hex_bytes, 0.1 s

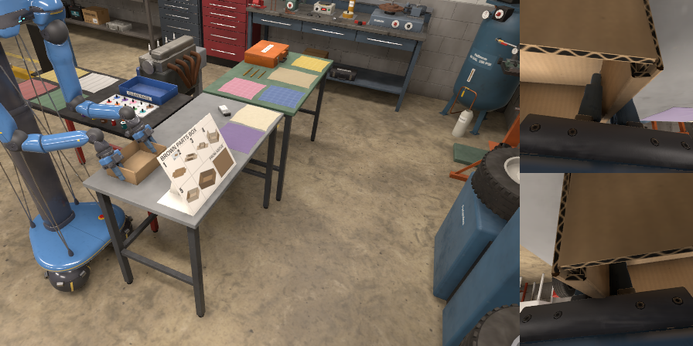R -588 1067 1260, 48 85 -22, 39 1 92, 14. L -492 1055 1482, 54 83 -14, 39 -10 92, 17. Base. Camera 1093, 4 62 78, 100 -6 0

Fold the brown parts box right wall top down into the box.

800800800800800800E7C8137FA821800800800DD9800800800
